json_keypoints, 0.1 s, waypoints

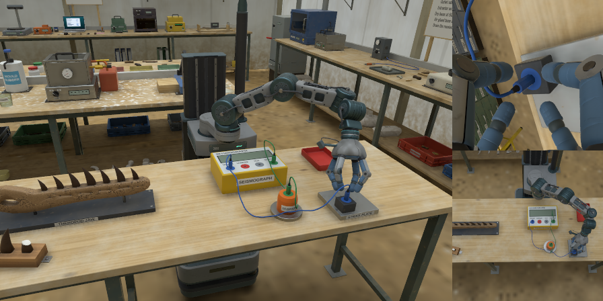R 702 310 96, 48 -22 -85, -33 85 -41, 52, tips 0 -36 157, 35 0 157, 0 35 157, -36 0 157. Base. Camera 1513 -335 695, -86 24 -44, 26 97 1
{"arm": {"points": [643.9, 336.3, 198.1, 713.4, 279.0, 111.0, 689.8, 340.3, 81.6], "thumb": [0.0, -35.8, 157.3], "index": [35.0, 0.0, 157.3], "middle": [0.0, 35.2, 157.3], "ring": [-36.0, 0.0, 157.2]}, "base": [0.0, 0.0, 0.000]}

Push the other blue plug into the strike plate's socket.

{"arm": {"points": [623.3, 341.5, 232.8, 693.6, 282.4, 146.7, 668.5, 347.3, 115.5], "thumb": [0.0, -37.8, 157.3], "index": [37.6, 0.0, 157.3], "middle": [0.0, 37.8, 157.3], "ring": [-37.1, 0.0, 157.3]}, "base": [0.1, 0.0, 0.000]}
